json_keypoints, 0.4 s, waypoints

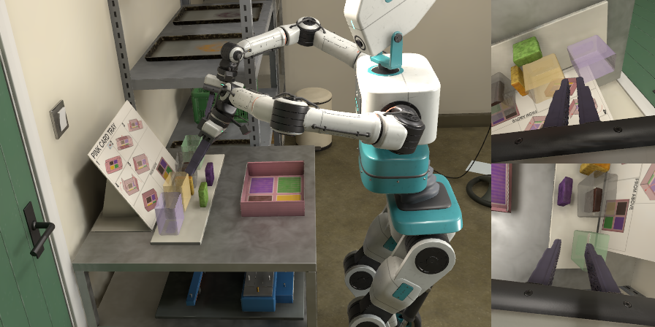R 620 -191 170, 31 19 -93, 95 -3 31, 42. L 644 120 169, 54 18 -82, 8 96 27, 13. Base. Camera 279 1680 1003, 11 -88 -46, -99 -9 -7
{"right": {"points": [582.9, -214.0, 281.4, 590.8, -190.3, 159.9, 650.0, -192.3, 179.4]}, "left": {"points": [579.4, 97.9, 267.6, 645.3, 135.8, 173.4, 642.7, 104.0, 164.6]}, "base": [0.0, 0.0, 0.000]}

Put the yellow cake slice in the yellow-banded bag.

{"right": {"points": [538.2, -272.5, 285.6, 541.6, -267.9, 161.3, 605.0, -271.8, 180.6]}, "left": {"points": [613.8, -6.7, 253.9, 680.4, 30.6, 159.9, 677.7, -1.2, 151.1]}, "base": [0.1, 0.0, 0.000]}
